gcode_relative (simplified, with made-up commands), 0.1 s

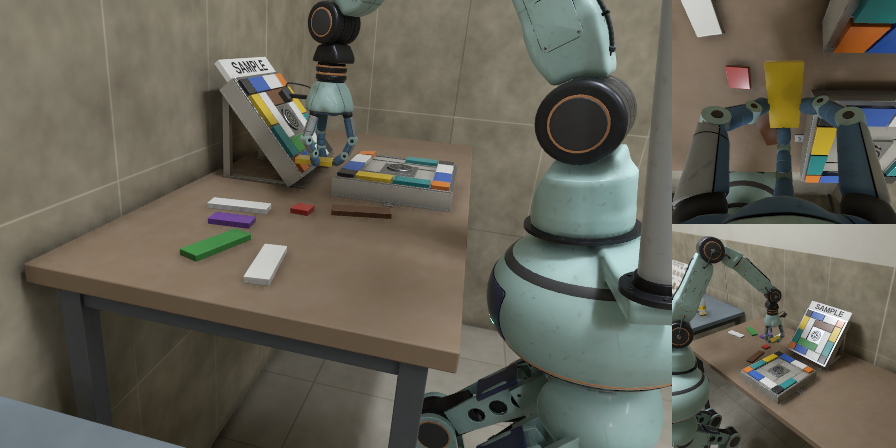R 391 -146 94, 0 1 -100, -49 -87 -1, 35, tips 0 -26 146, 23 14 146, -20 11 145. Base. Camera 133 805 328, 22 -91 -36, -96 -26 6

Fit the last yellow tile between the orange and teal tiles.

G91 G1 X-11.8 Y-24.1 Z-0.1 A0.0 B0.0 C0.0 S20.1
